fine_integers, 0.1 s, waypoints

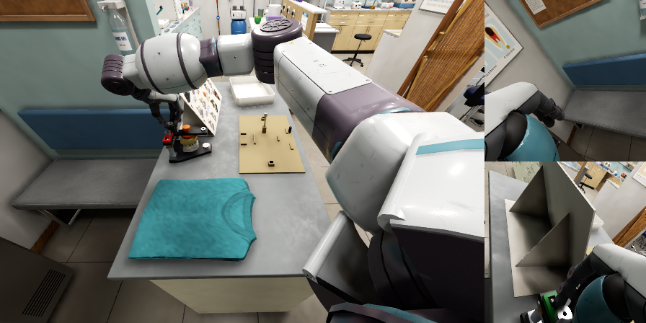R 830 -327 143, 2 2 -100, 5 -100 -1, 14, tips 21 40 153, 34 75 154, 9 74 154. L 721 175 468, 1 0 -100, -100 0 -1, 119, tips 22 14 152, 30 -130 154, 6 -130 154. Base. Head -47 45. Camera 169 -59 570, 48 -51 -71, -73 -68 0
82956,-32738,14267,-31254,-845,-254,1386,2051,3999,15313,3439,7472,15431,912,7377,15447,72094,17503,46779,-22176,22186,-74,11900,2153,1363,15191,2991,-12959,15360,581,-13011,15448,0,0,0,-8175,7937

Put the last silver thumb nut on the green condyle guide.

82981,-32678,14153,-31181,4026,-37,139,2215,5895,14715,3256,6577,15139,893,6419,15058,72112,17449,46645,-22220,22218,0,11900,2153,1363,15191,2991,-12959,15360,581,-13011,15448,46,29,-2,-8092,7873
